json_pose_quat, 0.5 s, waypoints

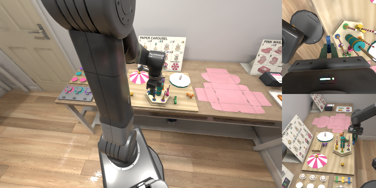R 277 -263 177, 1 1 -100, 68 -74 0, 12. Camera -99 -30 685, 59 -24 -77, -38 -92 0
{"arm": {"position": [0.277, -0.263, 0.177], "rotation": [0.002, -0.932, -0.363, -0.004], "gripper": 0.012}}

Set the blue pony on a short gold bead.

{"arm": {"position": [0.287, -0.293, 0.198], "rotation": [0.001, -0.961, -0.276, -0.002], "gripper": 0.009}}
